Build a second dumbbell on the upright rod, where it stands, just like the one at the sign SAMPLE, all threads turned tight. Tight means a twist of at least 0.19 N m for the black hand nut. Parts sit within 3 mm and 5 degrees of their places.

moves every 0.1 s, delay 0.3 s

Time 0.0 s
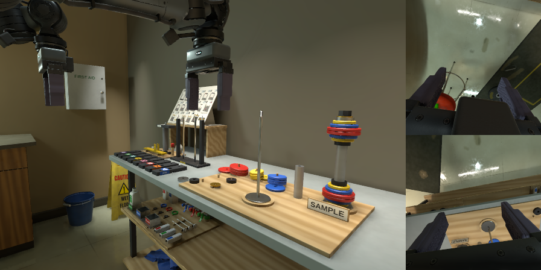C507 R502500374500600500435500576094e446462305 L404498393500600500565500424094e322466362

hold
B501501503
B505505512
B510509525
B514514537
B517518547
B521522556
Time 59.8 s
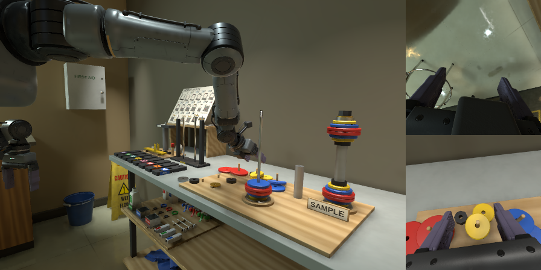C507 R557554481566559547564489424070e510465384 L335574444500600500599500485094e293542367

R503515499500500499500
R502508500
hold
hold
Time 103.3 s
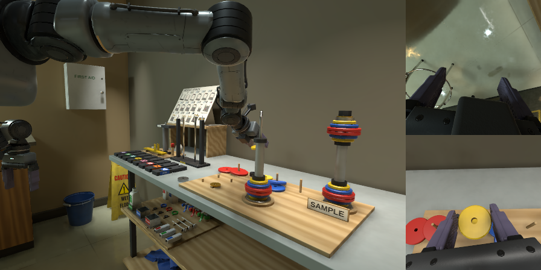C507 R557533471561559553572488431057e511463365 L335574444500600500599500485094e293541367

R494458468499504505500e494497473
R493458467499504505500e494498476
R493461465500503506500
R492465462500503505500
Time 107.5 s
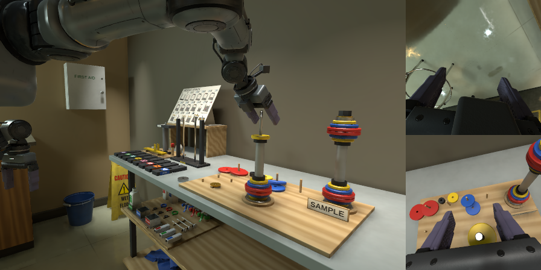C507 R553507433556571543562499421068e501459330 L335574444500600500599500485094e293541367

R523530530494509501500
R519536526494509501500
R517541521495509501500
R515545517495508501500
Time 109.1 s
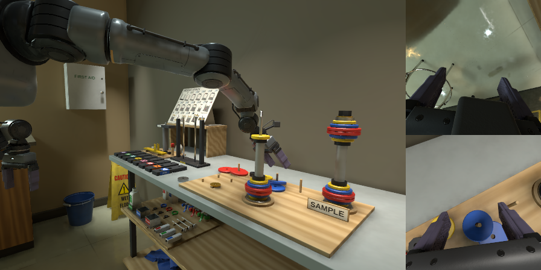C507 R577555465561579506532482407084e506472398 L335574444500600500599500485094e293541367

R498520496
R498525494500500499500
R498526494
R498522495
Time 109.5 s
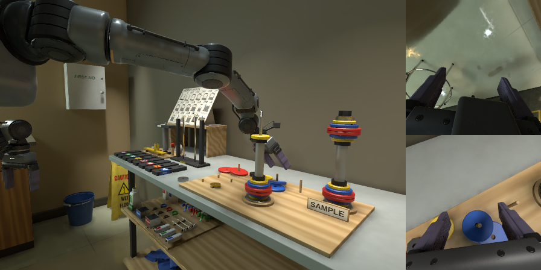C507 R577557465561579506532482407084e505473398 L335574444500600500599500485094e293541367

R499515497500500500500
R500508499
hold
hold
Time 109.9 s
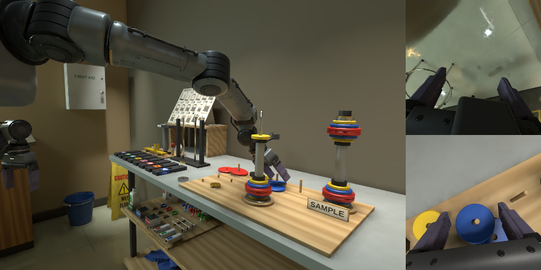C507 R576567462562578506532482407084e504477398 L335574444500600500599500485094e293541367

R500501500499500500460
R500501500499500500460
R500501500500500500460
hold
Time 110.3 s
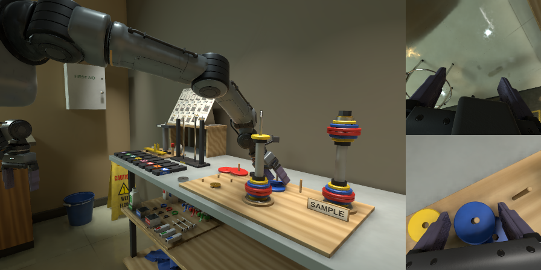C507 R576569462562579506532482407083e504478398 L335574444500600500599500485094e293541367

hold
R500500500499500499460
R500499500499500499490
R500500500500500500490
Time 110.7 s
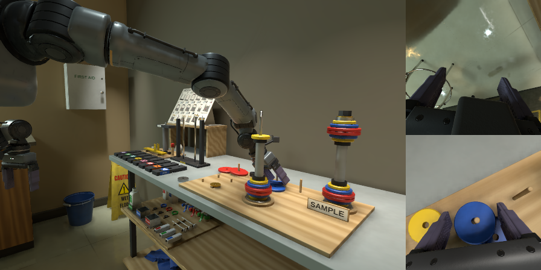C507 R576569462561579506532482407072e504478398 L335574444500600500599500485094e293541367

R500500500500500500490
hold
hold
hold
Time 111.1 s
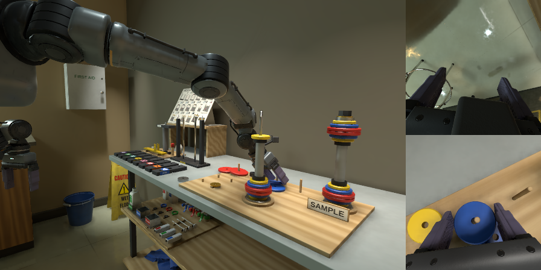C507 R576569462562578506532482407071e504478399 L335574444500600500599500485094e293541367

hold
R500488500
R500475500
R501468500
R501466499
R498461498501499500500
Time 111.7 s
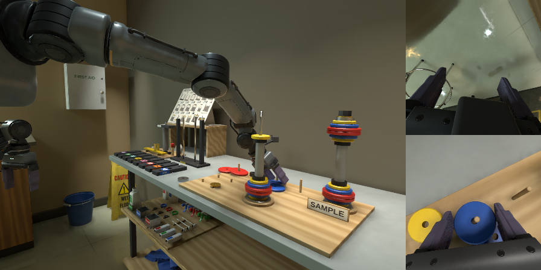C507 R575566462562578506532481407071e505476397 L335574444500600500599500485094e293541367

R495454495502497500500
R492451491503495500500
R489451488504494500500
R486452486504493500500
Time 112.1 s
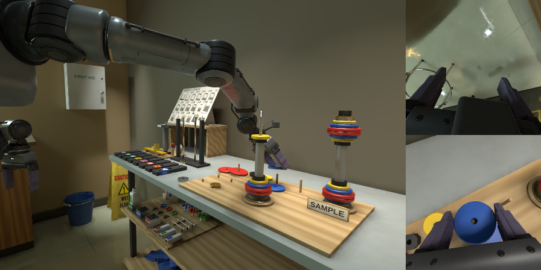C507 R575552462562578507533482407071e508470391 L335574444500600500599500485094e293541367

R484452486505492499500
R484453485505491499500
R483454484505490500500
R482454484506490500500
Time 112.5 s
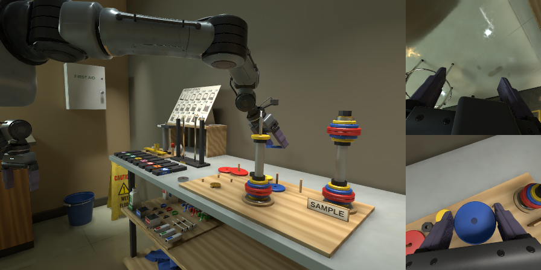C507 R570531456561577517541487410071e511463374 L335574444500600500599500485094e293541367

R481455482506491499500e493498459
R479458478505492499500e490502461
R478464473505492500500e489503459
R478476466504493500500e482505455
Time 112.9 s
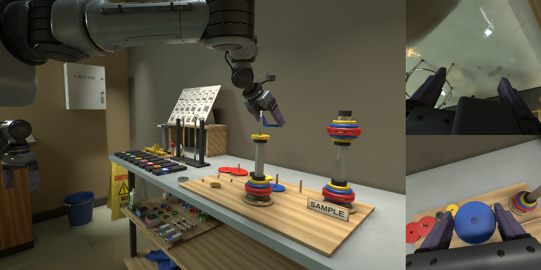C507 R562510449559575532553494416071e510458355 L335574444500600500599500485094e293541367

R479488461503495500500
R482498466502497500500
R488504474
R494503486
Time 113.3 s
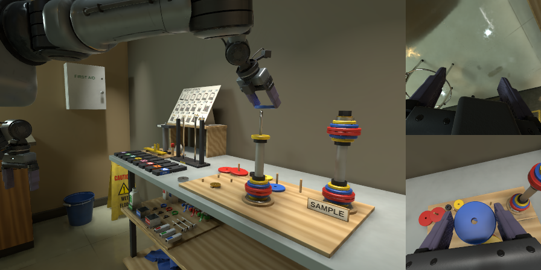C507 R553495437555571543563499422071e504460336 L335574444500600500599500485094e293541367

hold
hold
hold
hold
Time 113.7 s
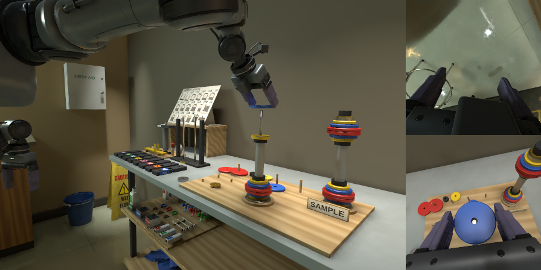C507 R547496425554571546565500424071e497461323 L335574444500600500599500485094e293542367

hold
R501499500
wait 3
R501501501500500501500
R501502502
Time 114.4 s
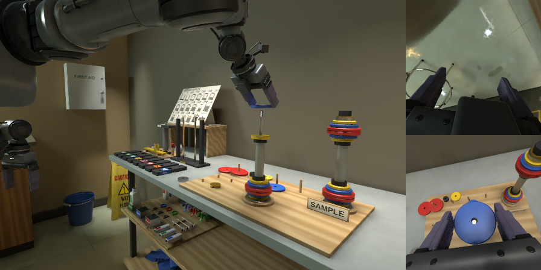C507 R547496425554571546565500424071e497461323 L335574444500600500599500485094e293541367

R500504501
R499509500
R499518500
R500527500e496505496
R500533500e496505495
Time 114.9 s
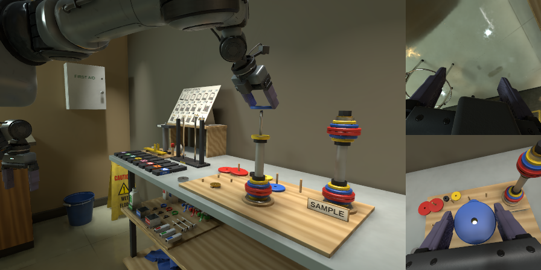C507 R548497426553571546565501424071e497461323 L335574444500600500599500485094e293541367

R500534500e496503496
R500527499e497503496
R500518499500500501511e499503498
R500509500
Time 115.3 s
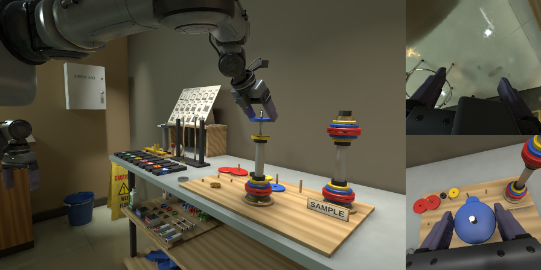C507 R548508426553571546565500424071e496462322 L335574444500600500599500485094e293541367

hold
R500500500
hold
hold
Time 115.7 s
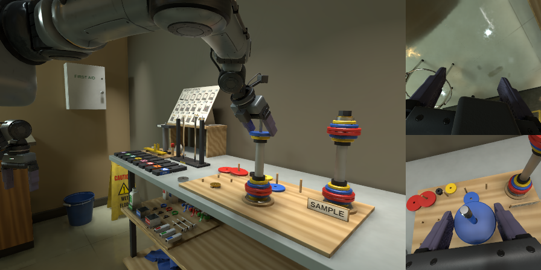C507 R548517426553572546565501424081e496463321 L335574444500600500599500485094e293541367

hold
R489492495
R477484493500501500512
R465485501500505501500
R458491512500509502500e516495525
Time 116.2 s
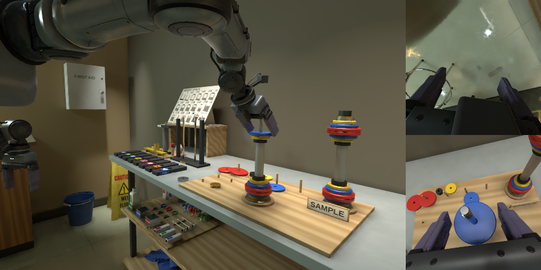C507 R547517426553572546565501424082e496463321 L335574444500600500599500485094e293541367

R461501526500511502500e530489547
R470510537501512502500e534482567
R483520543501513502500e530490578
R494527545500513503500
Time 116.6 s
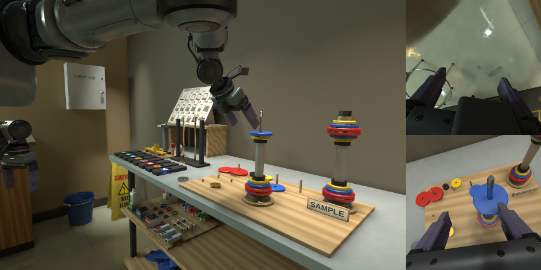C507 R531511428555573541557502418088e497461323 L335574444500600500599500485094e293541367

R503527545500512502500
R509529543500512502500
R514529541501512502500
R517528540501512502500e497508552
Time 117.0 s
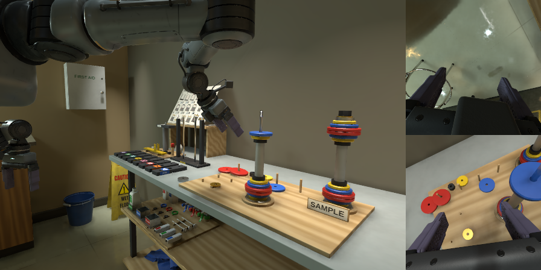C507 R526522449560574529539505408094e511460362 L335574444500600500599500485094e293541367

R519527540501511502500e493506549
R520525542501510502500e489511548
R518528541500509502500e486514548
R517528541500508501500e482512549
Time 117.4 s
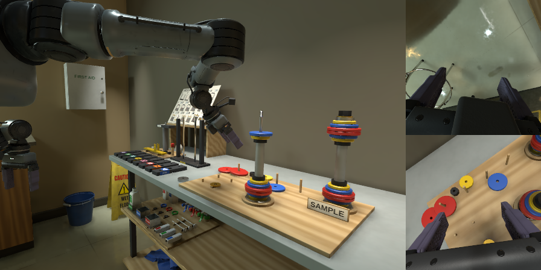C507 R532534465562576520523507403094e510464381 L335574444500600500599500485094e293541367

R518526542501507501500e478515547
R518524542501505501500e475517544
R516521534501502500500
R513515525
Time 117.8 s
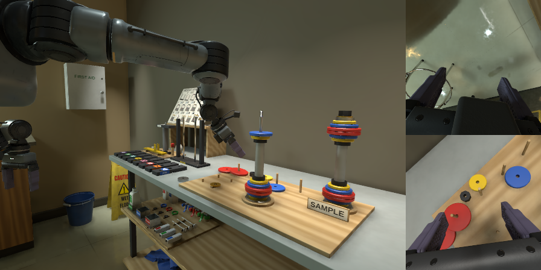C507 R540546483562578511509507401094e504469403 L335574444500600500599500485094e293541367

R508507512
R504501504
hold
hold
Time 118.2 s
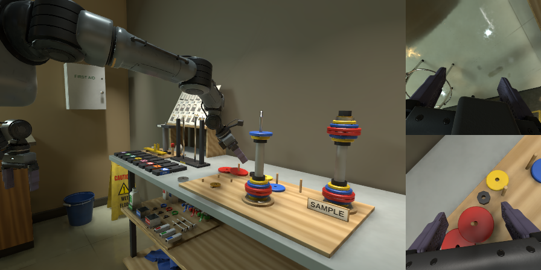C507 R545555496561578509505508400094e493475419 L335574444500600500599500485094e293541367

hold
hold
R499510501
R498521502
R497527502501501500500
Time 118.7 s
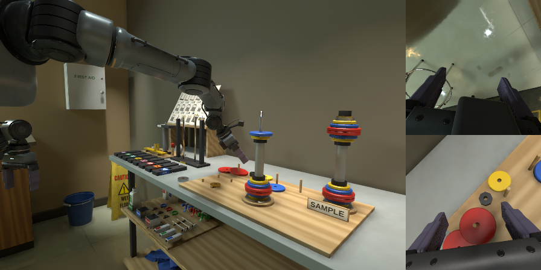C507 R546555497562578510505508400094e493475420 L335574444500600500599500485094e293541367

R497527502
R497522502
R498515502
R499508501
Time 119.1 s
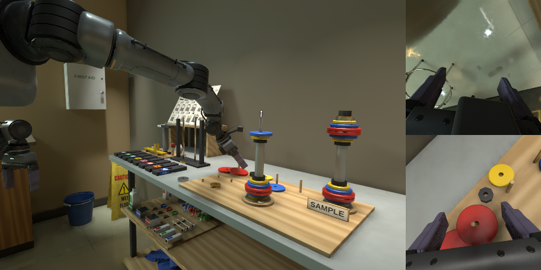C507 R545562497562578510505509401094e490479422 L335574444500600500599500485094e293541367

hold
hold
R500499500500499500460
R500499500500500500460
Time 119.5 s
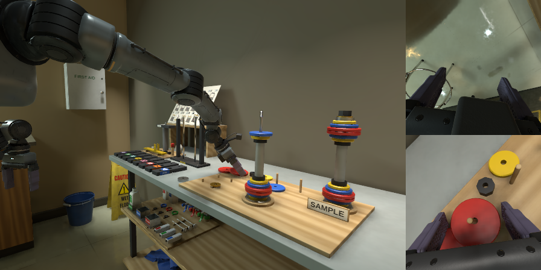C507 R544570498562578510504509401094e487483424 L335574444500600500599500485094e293541367

R501500500500500500460
R500500500500500500460
R500500500500500500490
R500500500500500500490
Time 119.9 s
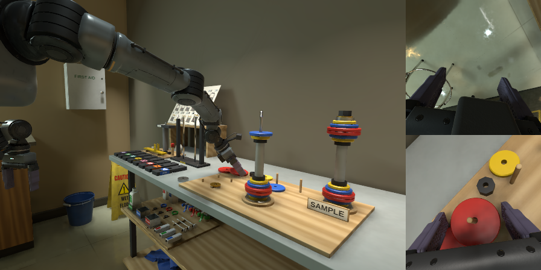C507 R544569498562578510505509401090e487483424 L335574444500600500599500485094e293541367

R500500500500500500490
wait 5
R500489500
R500477500
R501469501
R501466500
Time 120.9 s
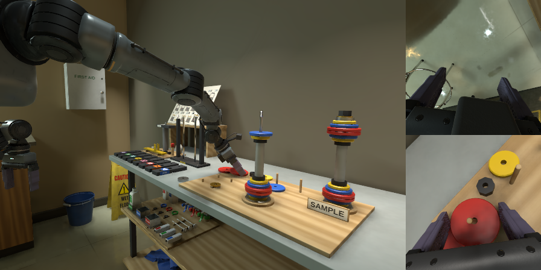C507 R544569498562578510505509401085e487483424 L335574444500600500599500485094e293541367

R499461494500499500500
R498458487500497499500
R498457479500495499500
R498458474499493499500
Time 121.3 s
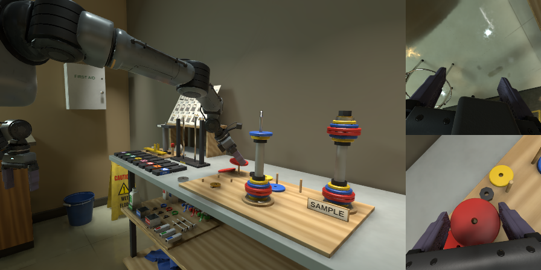C507 R544556497562578510505509401085e492477421 L335574444500600500599500485094e293541367

R499459471499491498500
R499460470499490497500
R500460470499489497500
R501459470499488498500
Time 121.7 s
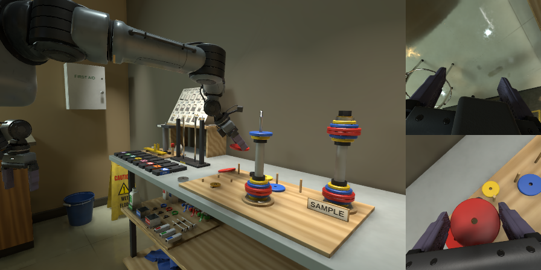C507 R543537488562577516515509401085e502469407 L335574444500600500599500485094e293541367

R502460469499488498500
R502459470499488497500
R503461469499488497500
R503462467499488497500
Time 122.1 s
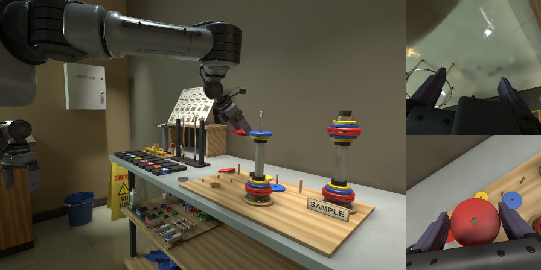C507 R542519474561575526532507405085e509463387 L335574444500600500599500485094e293541367

R502465464499488497500
R501468462500488498500
R501475458500489498500e490502444
R502483454499491498500e484501443 Le499500500
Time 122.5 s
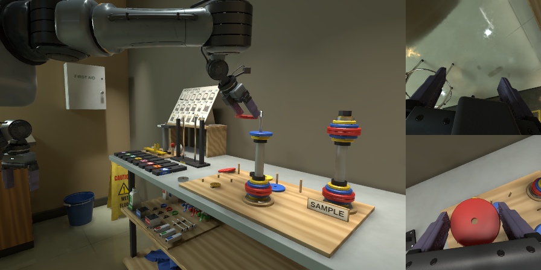C507 R543503460559572536549503413085e511459366 L335574444500600500599500485094e293541367

R504492453499492499500e478493442
R507498454500494499500
R508501462500497499500
R508503473500499499500
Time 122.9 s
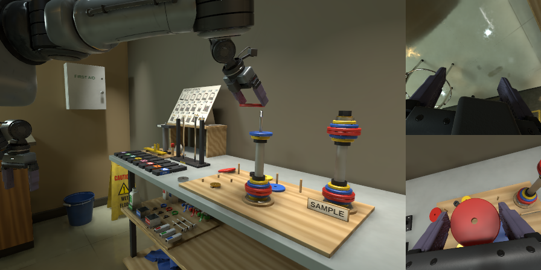C507 R544494441555571544562501421085e507458342 L335574444500600500599500485094e293541367

R505502486
R502500496
hold
hold
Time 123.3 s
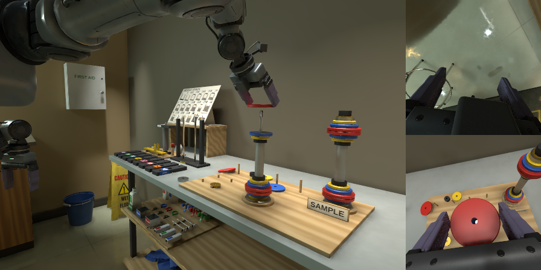C507 R547495426554571546565500424085e497456323 L335574444500600500599500485094e293541367

R501500500
R501502501
R500505501
R500508501
R500515500
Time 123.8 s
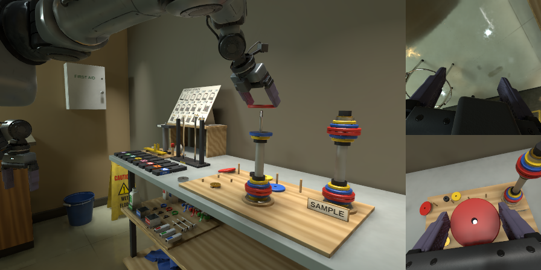C507 R547495426554571546565500424085e497456322 L335574444500600500599500485094e293541367

R500523500
R500528500
R500529500e498505497
R500523499e500505497
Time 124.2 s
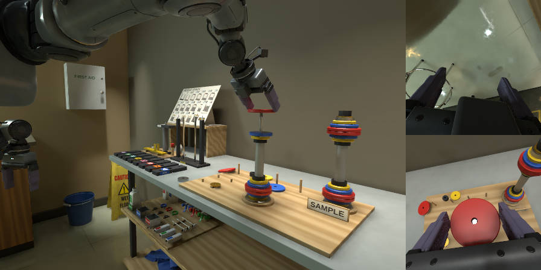C507 R547500426554571546565500424085e496457322 L335574444500600500599500485094e293541367

R500515499500500500510e500503498
R500507500
hold
hold
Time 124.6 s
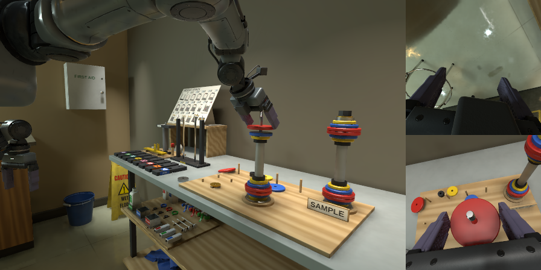C507 R547512426554571546565500424085e496458321 L335574444500600500599500485094e293541367

hold
hold
hold
hold
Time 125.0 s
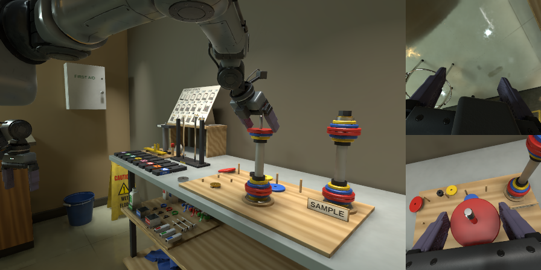C507 R547514426554571546565500424093e496458321 L335574444500600500599500485094e293541367

R504490506
R508480515
R510478529500500499500
R509482540500500498500
R505493546500499497500
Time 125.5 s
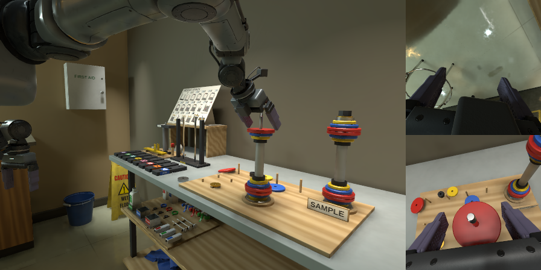C507 R549511428554571546565500424094e496458322 L335574444500600500599500485094e293541367

R501504548500500496500
R498513547500500495500
R496518546500500495500
R493522543500500495500
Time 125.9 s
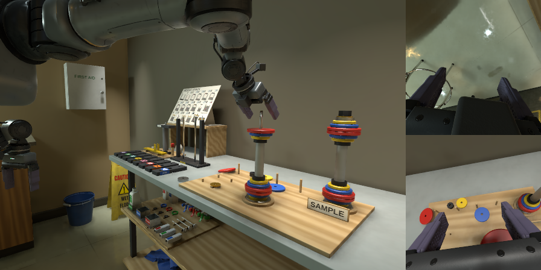C507 R552506446556569546566498424094e504457337 L335574444500600500599500485094e293541367

R491524542500499495500
R490527540500499495500
R488528538500500494500
R486529537500500494500
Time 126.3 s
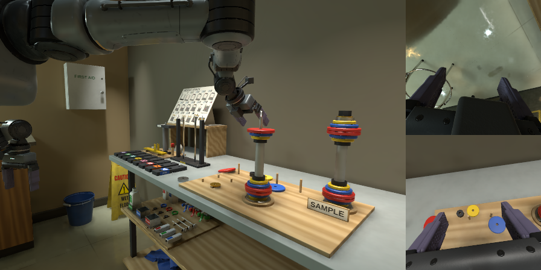C507 R549514466561565546565493425094e510458356 L335574444500600500599500485094e293541367

R485531535500499495500
R484531534500499495500
R483532533500500495500e494513540
R482532532501500496500
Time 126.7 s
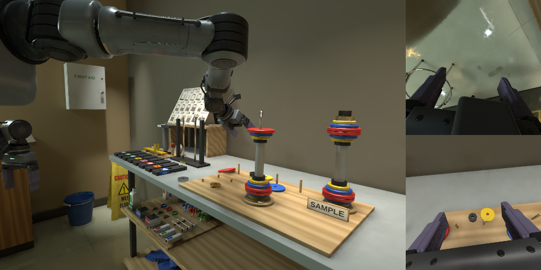C507 R543529485566559546565487425094e511465379 L335574444500600500599500485094e293541367

R482530532501500496500
R481532532500500497500
R482530532500499498500
R486523527
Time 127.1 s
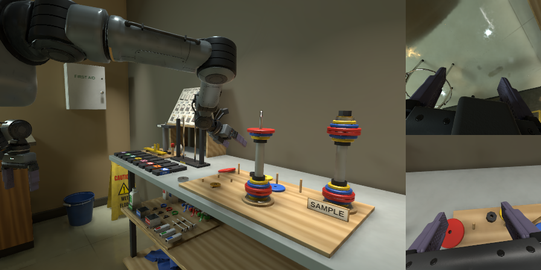C507 R536541498569555547564483425094e508470392 L335574444500600500599500485094e293541367

R491517520
R495508511
R498502503
hold
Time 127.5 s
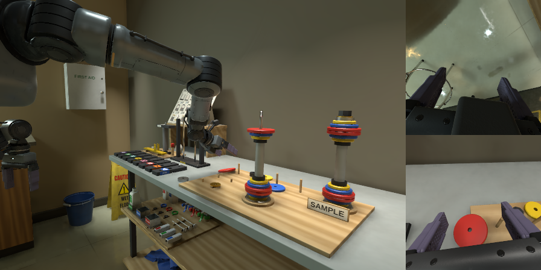C507 R529553512570553547564481426094e499479410 L335574444500600500599500485094e293541367

hold
R501508501498497500500
R500516503497494500500
R500519502496491500500
